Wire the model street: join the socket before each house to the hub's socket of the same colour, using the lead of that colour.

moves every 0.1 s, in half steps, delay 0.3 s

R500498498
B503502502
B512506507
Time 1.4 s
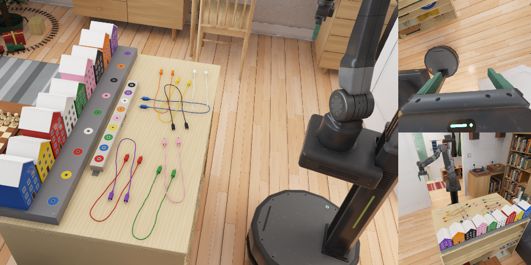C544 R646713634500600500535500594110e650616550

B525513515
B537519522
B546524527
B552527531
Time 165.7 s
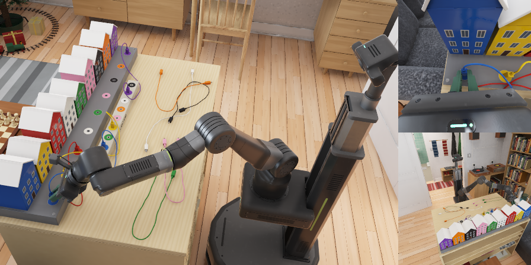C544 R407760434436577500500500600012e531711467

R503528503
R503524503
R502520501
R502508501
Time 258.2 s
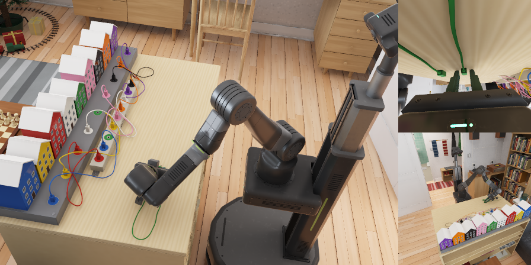C544 R487774480520564574403500525024e540678465

hold
hold
hold
hold
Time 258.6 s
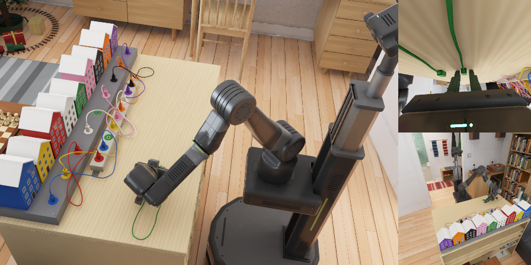C544 R486774480520564574403500526012e540678465

hold
R502484501498500500500
R502468501492500502500
R499452504469506509500
R494444508446514517500
R485442516430524526500
R476448520427534531500
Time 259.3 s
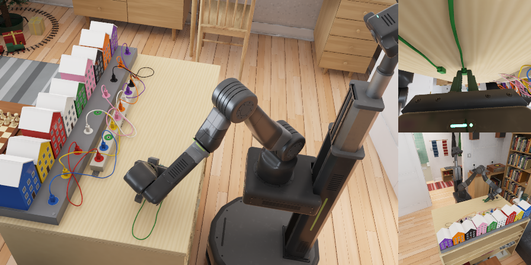C544 R486770480520566573403500526012e542676467

R465458525430546535500
R455470527437554537500
R448482533446560543500
R443490536454562548500
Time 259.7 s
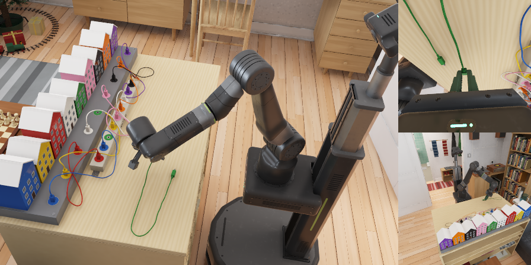C544 R483759483514593533409499542012e554662485

R439496537460566550500
R435500540469570550500
R435502540480572546500
R435502540489570540500
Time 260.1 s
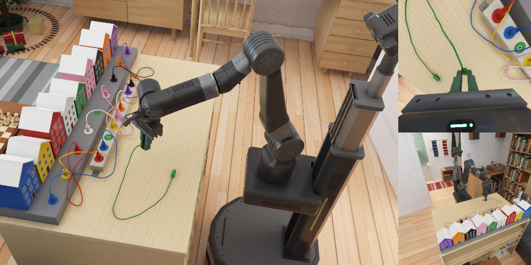C544 R472755489488599491435499576012e562656498

R437502539496564534500
R439504537500558527500
R440504532503552520500
R438512533503542514500
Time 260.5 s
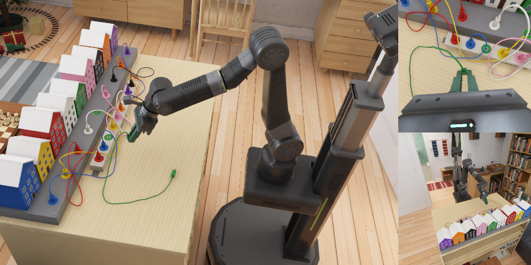C544 R458755498451586491483500598012e565655501

R435522538502528510500
R448528535501516506500
R474526522
R494514508
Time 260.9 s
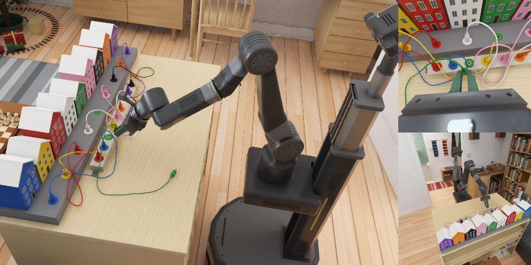C544 R444756506439578513521500598012e556659499

R502504501
hold
hold
hold
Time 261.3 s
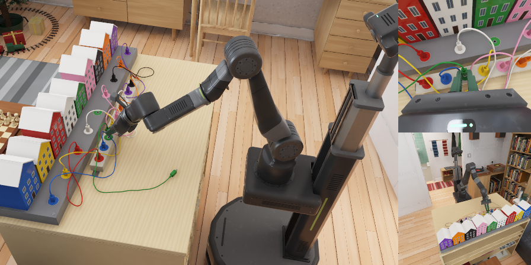C544 R437761511438576518528500596012e547663500

hold
R502504500
R500510500
R500512500
R502512500
R502514501
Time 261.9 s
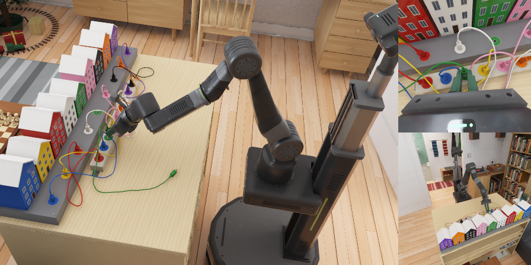C544 R437762511438576518528500596012e547663500

R502520501
R502528501
R500532502
R500532502
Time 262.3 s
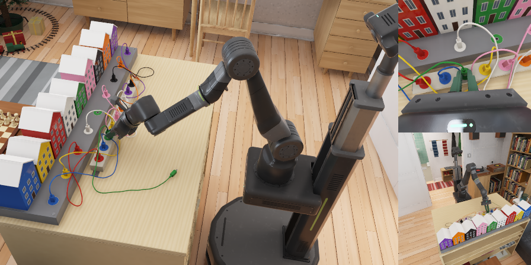C544 R437765511438576518528500596012e546664500

R500524502
R500510502
R502500500
R502496500
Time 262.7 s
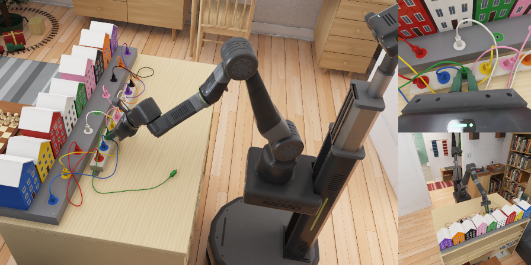C544 R437766511436575518527500596012e544665500

hold
hold
R502496501500500500512
R502498501
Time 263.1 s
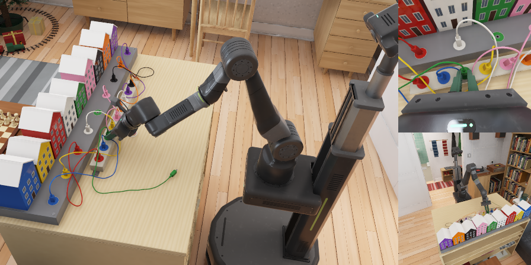C544 R437766511438576518528500596012e545665500

hold
hold
hold
hold
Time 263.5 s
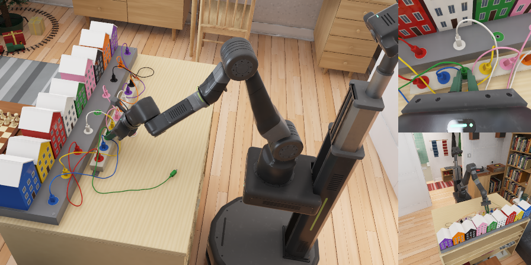C544 R437766511438577518528500596012e545665500

R502498500
R510490498
R521478493
R543460484500496498500
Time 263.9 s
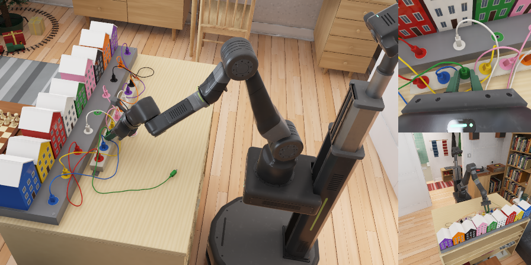C544 R437766511438577518528500596024e545665500

R562452473499490496500
R575460460499476488500
R579478453497460480500
R580490445498448472500
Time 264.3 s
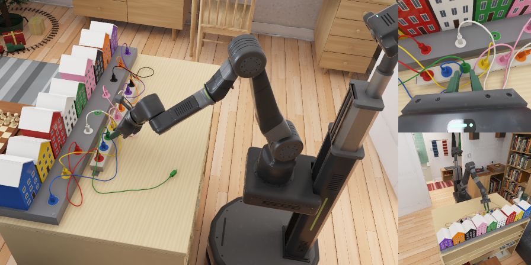C544 R443760508438577516526500597024e550662500

R579494443502442463500
R579496441506436454500
R577498441512434446500
R575498442521436440500
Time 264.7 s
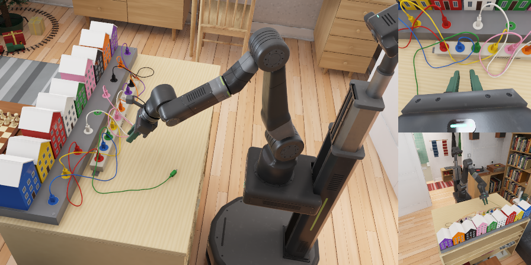C544 R460756498449586499496499600024e565655500

R572498446531438437500
R566498450539442438500
R563500454548448440500
R562504457555456444500
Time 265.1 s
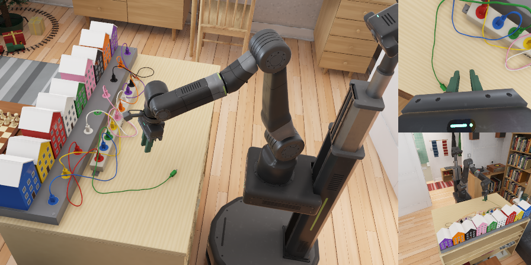C544 R476756486489599495451499587024e566655498

R563510461561464445500
R558520468562476449500
R545534483553486461500
R533540499539494473500
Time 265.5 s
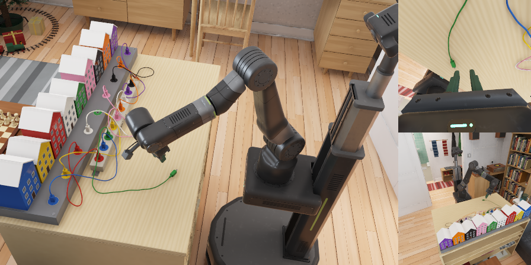C544 R489756476526591533423499563024e555662484

R520530508521498485500
R510518506
hold
hold
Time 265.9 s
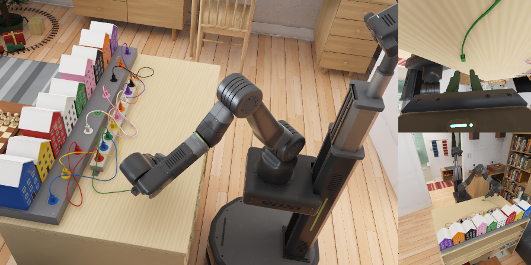C544 R497762473541567562417500556024e544674468

hold
R503506503
R506516507
R509530512
R510538516
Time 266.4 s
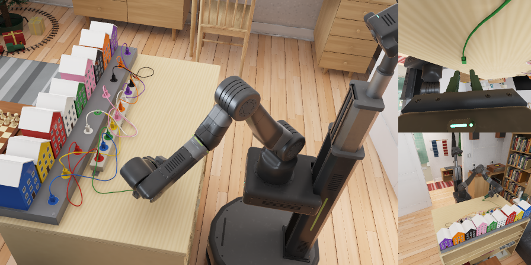C544 R498764474543564564417500556024e543675467

R509534514
R508522508
R505510505
hold
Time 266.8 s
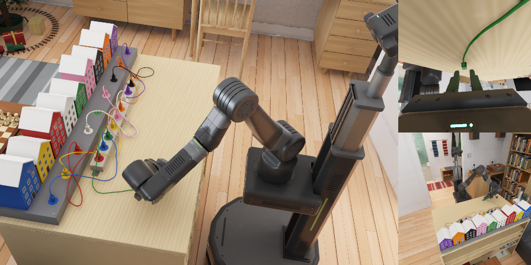C544 R499770476543564564417500556024e541677466

hold
R502498501500500502476
hold
hold
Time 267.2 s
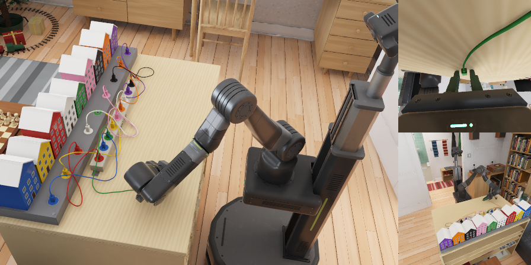C544 R500774477543564564417500556024e541677466

hold
hold
hold
hold
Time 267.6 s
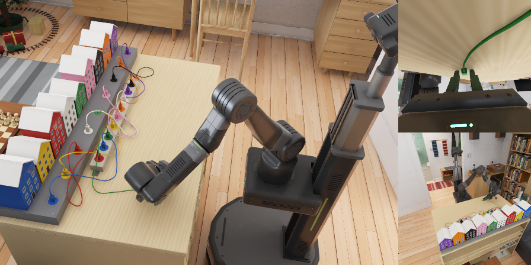C544 R500774477542564564417499556018e541677466

hold
R502486501
R502470501496502501500
R502442501484502510500
R499420504472506521500
R491404514455512535500
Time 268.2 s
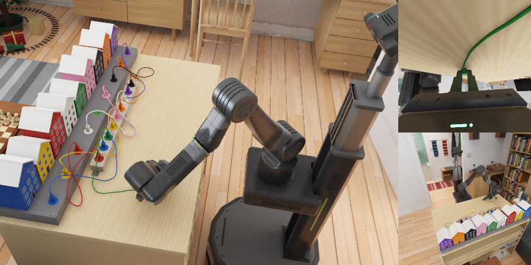C544 R500772477542564564417500556012e541677466

R473404527441520545500
R449422547438528551500
R429450564443536554500
R414478573451540554500
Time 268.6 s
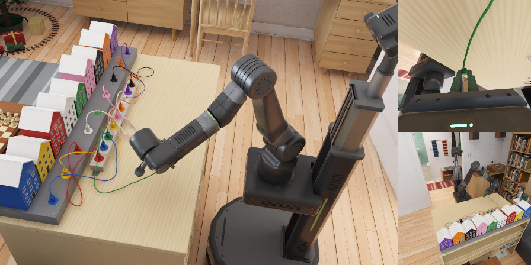C544 R498755478532585542421499561012e554664478

R411492578457542555500
R409500579467542553500
R408502581475544551500
R407504579480544548500
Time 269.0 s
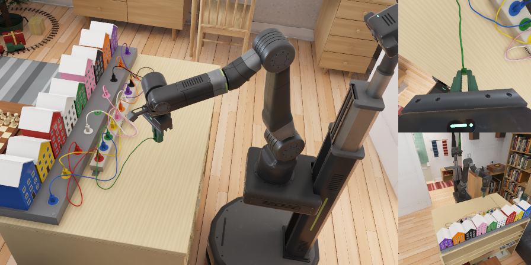C544 R482746492499600499440500580012e568654498

R407502579485544542500
R407502577490542537500
R407504577495542532500
R407504577498542527500
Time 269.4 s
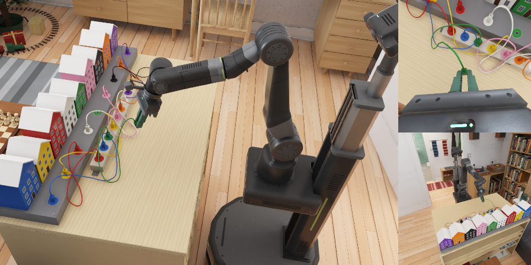C544 R463746509462592487469500595012e569653505

R407506577499538523500
R409516575501532514500
R411530568502524508500
R424544553501514506500
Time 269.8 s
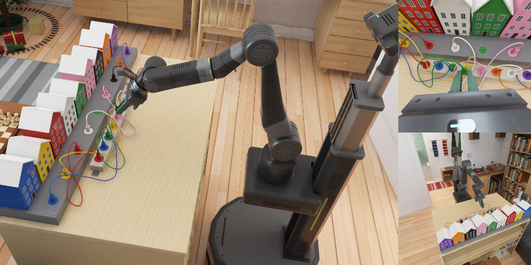C544 R443746526440580499499500600012e560656508

R443552538
R468542520
R483528508
hold
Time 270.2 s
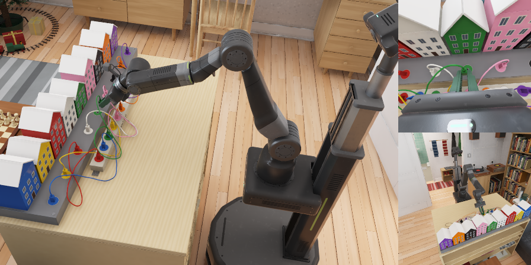C544 R425753539436576508514501599012e544665512

hold
hold
R502500500
hold
